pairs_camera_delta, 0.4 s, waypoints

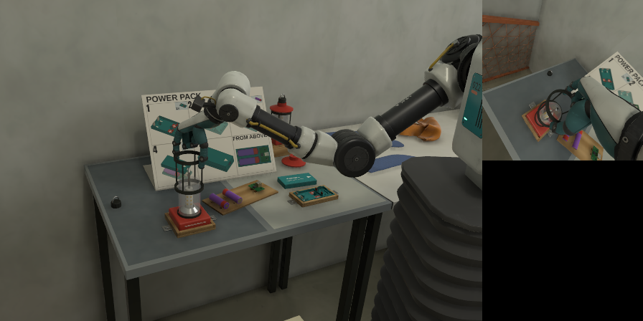R -131 -2 1114, -11 95 31, -81 -26 53, 46, tips 16 7 124, 15 91 126, 7 45 63, -10 43 55, -22 42 51. Base. Camera 658, 4 -91 -41

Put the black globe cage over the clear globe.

position x=-2 y=+53 z=+25 rotation rx=+0.0 ry=+0.0 rz=+0.1 grip=-15 thumb thumb_x=+0 thumb_y=+10 thumb_z=+0 index index_x=+1 index_y=-8 index_z=+1 middle middle_x=+0 middle_y=+0 middle_z=+0 ring ring_x=+0 ring_y=+0 ring_z=+0 little little_x=+0 little_y=+0 little_z=+0 | base forward=+0 left=+0 turn_left=+0.0
